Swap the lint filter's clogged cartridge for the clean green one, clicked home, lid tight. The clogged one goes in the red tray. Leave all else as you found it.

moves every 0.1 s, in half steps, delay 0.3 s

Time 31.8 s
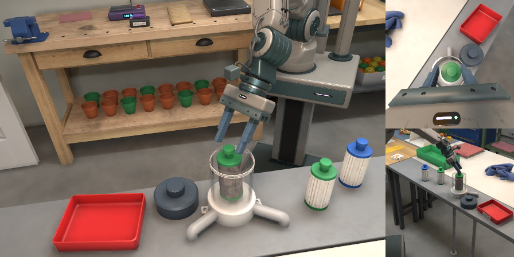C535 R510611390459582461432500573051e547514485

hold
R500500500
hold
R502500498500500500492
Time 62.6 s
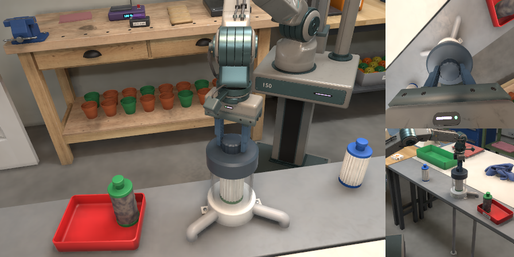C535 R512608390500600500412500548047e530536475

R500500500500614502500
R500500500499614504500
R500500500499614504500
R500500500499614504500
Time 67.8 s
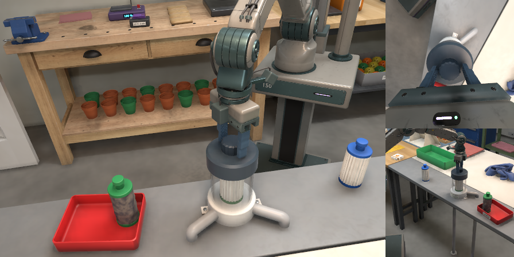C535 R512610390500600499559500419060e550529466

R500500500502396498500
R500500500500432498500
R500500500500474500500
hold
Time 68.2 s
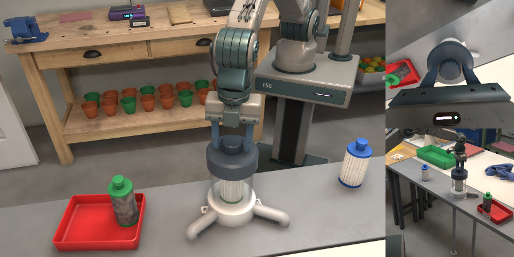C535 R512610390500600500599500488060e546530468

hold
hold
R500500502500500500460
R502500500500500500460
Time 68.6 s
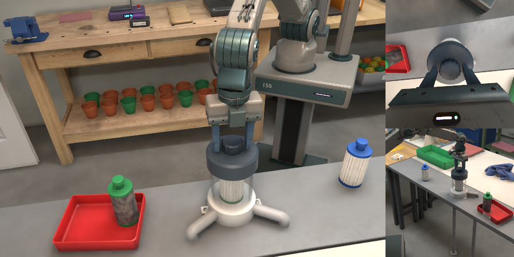C535 R512610390500600500600500508060e544530469

R500500500500500500460
R500500500500500500490
R500500500500508500490
R500500500500544500490
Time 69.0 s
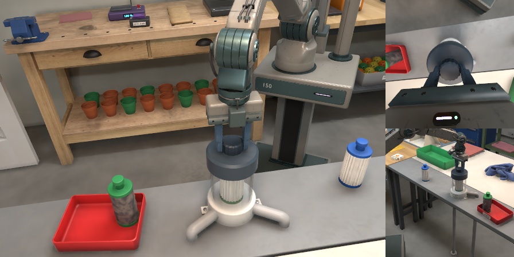C535 R512610390500600500600500508047e544530469

R500500500498582502500
R500500500498602502500
R500500500498606502500
R500500500500606502500
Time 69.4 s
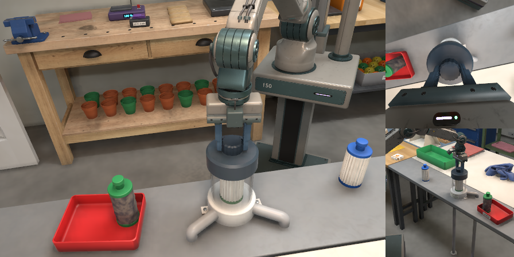C535 R512610390500600500599500487047e545530468

R500500500500606502500
R500500500497606504500
R500500500497606504500
R500500500499606504500
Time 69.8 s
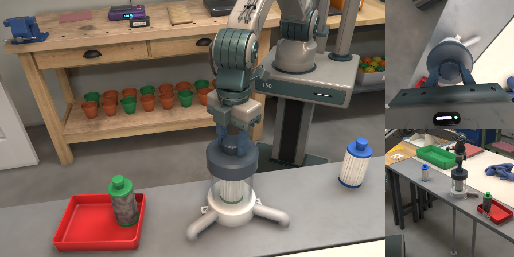C535 R512610390501600500562500422047e549529466

R500500500498606502500
R500500500498606502500
R500500498498606502500
R500500498497606504500
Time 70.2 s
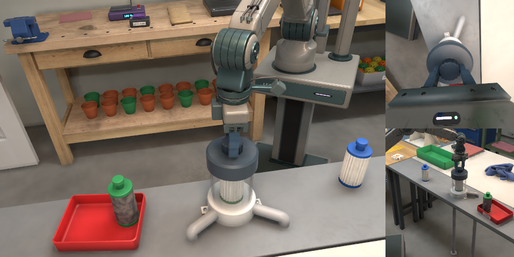C535 R512611391500600500489500401047e554529464

R500500498497604504500
R500500498497596504500
R500500498497586506500
R500498498497568506500e513496498
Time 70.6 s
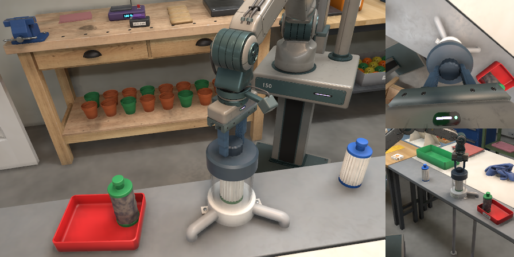C535 R512611391501600501423501436047e558530461

R500498498497552506500
R500498498497540504500
R500498498499528504500
R500498498499516504500
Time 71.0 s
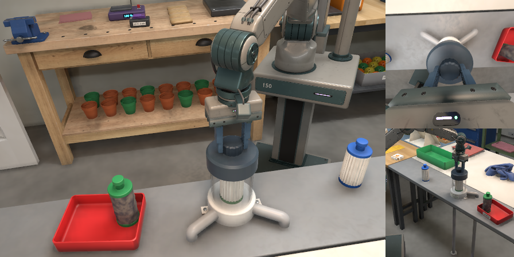C535 R512611391501600501401502487047e561531459

hold
hold
R500498500498504502515
hold
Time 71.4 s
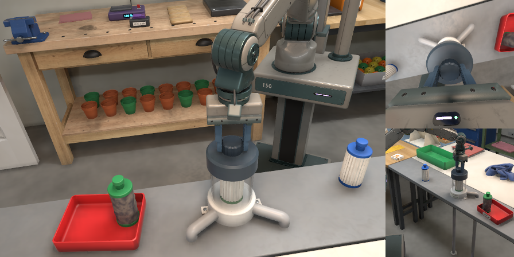C535 R512611390501600501400501503047e562531459

hold
hold
R500494500500500502528
R500466500
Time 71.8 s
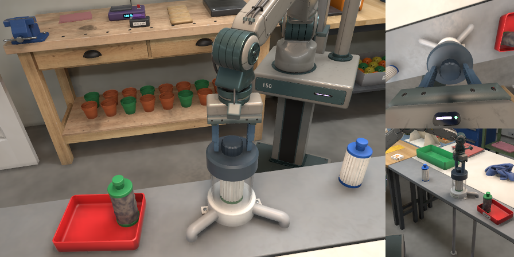C535 R513611390501600500400501504062e562531459

R502436502500500500520
R509416518
R518410534
R528418554
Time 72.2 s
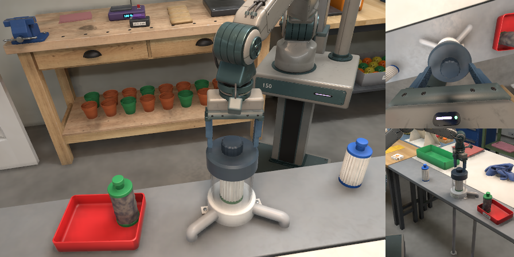C535 R513607390500600500400500504104e563530460

R530434563500502500500
R528454556
R521468541
R510484522
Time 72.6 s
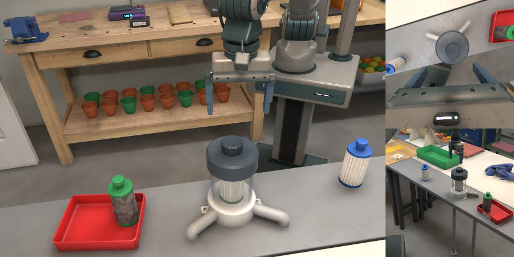C535 R517589399500600499400500504110e567520468

hold
hold
hold
hold
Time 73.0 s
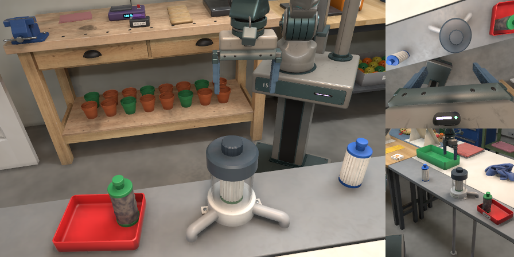C535 R521584406500600499400500505110e572512476

hold
hold
hold
hold
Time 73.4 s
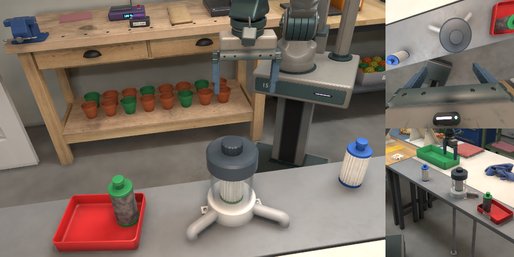C535 R521584406500600500400500505110e572512476

hold
hold
hold
hold
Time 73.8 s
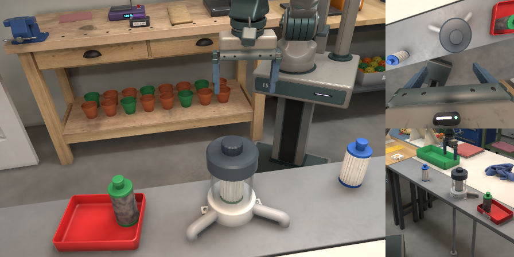C535 R520584406500600500400500505110e571512476

done
